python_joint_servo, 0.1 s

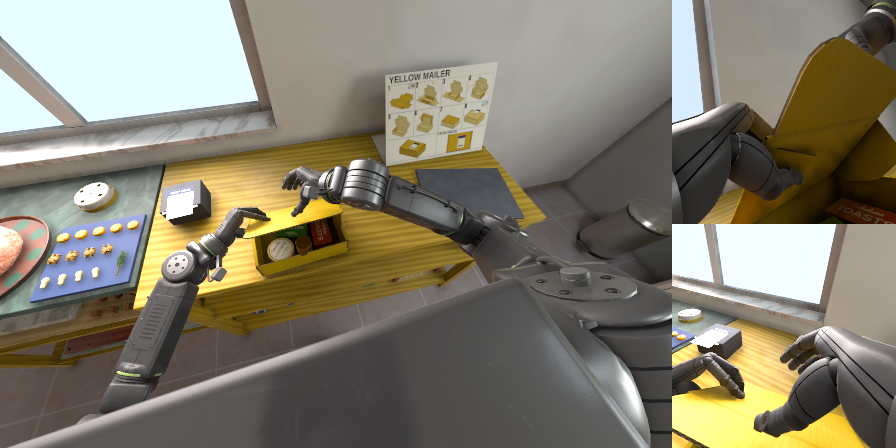R joints 34 38 -47 134 29 -68 78, 447 -15 237, 7 62 -78, 99 4 12, 60, tips 13 3 105, 18 75 105, 3 75 105, -10 76 102, -23 77 91. L joints 2 29 -21 105 115 -32 -55, 467 61 154, 20 -85 -49, -64 27 -72, 4, tips 12 -22 103, 18 -40 105, 3 -38 104, -10 -38 102, -23 -39 92. Torso joints 797. Base. Head -17 58. Camera 117 -20 632, 51 -15 -85, -29 -96 0
right.servo_j([0.589, 0.655, -0.819, 2.333, 0.500, -1.195, 1.363])
right.gripper.move(0.060)
right.move_thumb(0.013, 0.003, 0.105)
right.move_index(0.018, 0.075, 0.105)
right.move_middle(0.003, 0.075, 0.105)
right.move_ring(-0.010, 0.076, 0.102)
right.move_little(-0.023, 0.077, 0.091)
left.servo_j([0.039, 0.514, -0.360, 1.824, 2.007, -0.562, -0.961])
left.gripper.move(0.004)
left.move_thumb(0.012, -0.022, 0.103)
left.move_index(0.018, -0.040, 0.105)
left.move_middle(0.003, -0.038, 0.104)
left.move_ring(-0.010, -0.038, 0.102)
left.move_little(-0.023, -0.039, 0.092)
torso.move(0.797)
base.move(0.000, 0.000, 0.000)
head.move(-0.296, 1.013)

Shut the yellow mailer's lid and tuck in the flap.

right.servo_j([0.639, 0.530, -0.904, 2.301, 0.393, -1.287, 1.397])
right.gripper.move(0.061)
right.move_middle(0.004, 0.075, 0.106)
left.servo_j([0.060, 0.541, -0.390, 1.824, 1.979, -0.551, -0.918])
left.gripper.move(0.000)
left.move_thumb(0.013, -0.060, 0.084)
left.move_index(0.014, -0.016, 0.090)
left.move_middle(0.006, -0.017, 0.087)
left.move_ring(-0.010, -0.039, 0.102)
head.move(-0.298, 1.011)
